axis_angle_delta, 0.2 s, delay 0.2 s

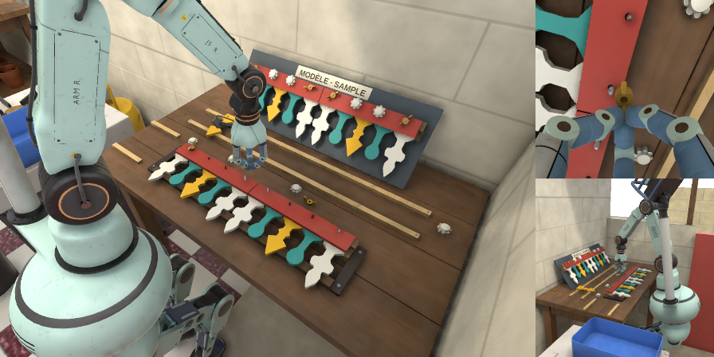R 326 -115 87, -1 0 -100, 96 -27 -1, 0, tips 0 -9 147, 7 4 147, -6 3 146. Base. Camera -143 -540 676, 55 43 -71, 60 -80 -2

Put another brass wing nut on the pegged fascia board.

position: -1.0 -0.8 -0.6; rotation: -0.89 -0.45 -0.01 4.5; thumb: 0.0 1.0 -0.5; index: -0.9 -1.1 -0.7; middle: 0.6 -0.4 -0.4
base: 0.0 0.0 0.0
